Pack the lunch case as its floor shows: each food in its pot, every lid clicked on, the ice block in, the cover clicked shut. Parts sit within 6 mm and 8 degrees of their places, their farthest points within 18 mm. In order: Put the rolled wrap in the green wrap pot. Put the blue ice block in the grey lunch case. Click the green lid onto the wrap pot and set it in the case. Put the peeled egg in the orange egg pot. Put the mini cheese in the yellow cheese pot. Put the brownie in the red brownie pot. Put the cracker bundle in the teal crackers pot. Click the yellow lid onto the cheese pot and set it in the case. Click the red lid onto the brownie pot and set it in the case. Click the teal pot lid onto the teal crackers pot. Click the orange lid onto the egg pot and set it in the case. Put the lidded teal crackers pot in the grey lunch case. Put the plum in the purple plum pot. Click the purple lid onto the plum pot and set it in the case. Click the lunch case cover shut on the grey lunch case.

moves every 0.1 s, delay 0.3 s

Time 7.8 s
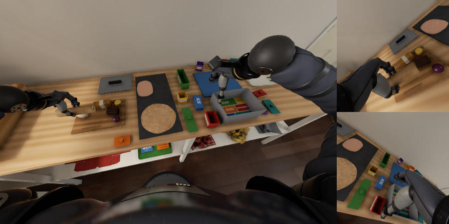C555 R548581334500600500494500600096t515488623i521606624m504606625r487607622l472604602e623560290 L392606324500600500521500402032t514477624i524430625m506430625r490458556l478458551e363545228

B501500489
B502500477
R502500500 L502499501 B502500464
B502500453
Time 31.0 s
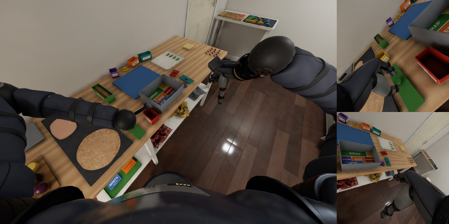C555 R548581334500600500494500600096t515488623i521606624m504606625r487607622l472604602e624559289 L450631321500600500566500425029t515475624i523431626m506431625r490460566l479461560e391556296

L500512500
L500509500
L500506500
hold
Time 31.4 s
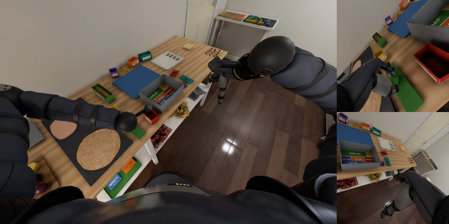C555 R548581334500600500494500600096t515488623i521606624m504606625r487607622l472604602e624559289 L450636321500600500566500425029t515475624i523431626m506431625r490460566l479461560e392558296

hold
L500500500t500501500
hold
hold
L500501500
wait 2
L500502500t500495500i500506500m500505500
hold
L500503500i500507500m500505500
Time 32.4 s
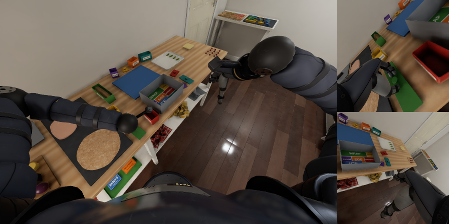C555 R548581334500600500494500600096t515488623i521606624m504606625r487607622l472604602e624559289 L450638321500600500566500425030t515475624i523431626m506431625r490460566l479461560e392560297

Lt500494500i500507500m500505500
Li500507500m500505500
Lt500495500i500508499m500505500
Lt500500499i500508499m500505500
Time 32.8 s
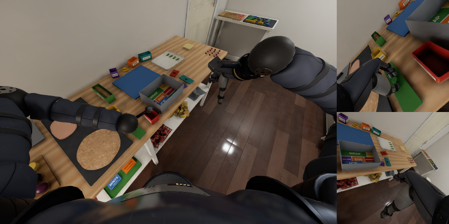C555 R548581334500600500494500600096t515488623i521606624m504606625r487607622l472604602e624559290 L450638321500600501566500425021t515472625i524436626m506436625r490460566l479461560e392560297

Lt500496499i500503499m500502499
Lt501490497i499504498m500503498r500500498l500500498
Lt501486497i499503498r500500497
Lt501487497i499505498m500503498r500500497l501500497
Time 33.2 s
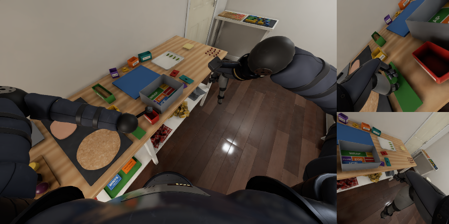C555 R548581334500600500494500600096t515488623i521606624m504606625r487607622l472604602e624559290 L450638321500600501566500425015t515472625i524443626m506441626r490460566l479461560e392560297

Lr500500497
Lm499504498r500500497l501499497
L499500500
L499496500r500500497l500500498
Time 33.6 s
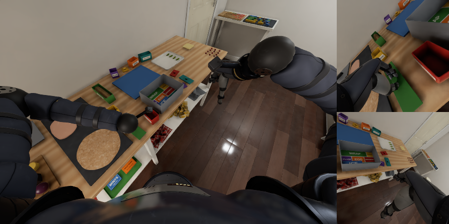C555 R548581334500600500494500600096t515488623i521606624m504606625r487607622l472604602e624559290 L450638321500600500566500425014t515470624i524442626m507440625r490460563l479461557e392560297

L499487501l500500498e498490500
L498477502i498506498r500499497l500500498e497483499
L491466508
L483460517l500499498
